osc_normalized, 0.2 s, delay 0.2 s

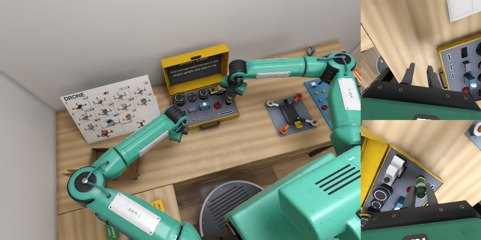R 586 -203 128, 1 0 -100, -87 -50 -1, 25. L 522 127 151, 0 0 -100, 70 -71 0, 32. Base. Camera 189 226 1097, 39 -14 -91, -49 -87 -8

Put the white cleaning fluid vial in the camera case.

[0.000, -0.001, -0.003, 0.000, 0.000, 0.000, 0.99, -0.001, -0.002, 0.001, 0.000, 0.000, 0.000, 0.42, 0.000, 0.000, 0.000]
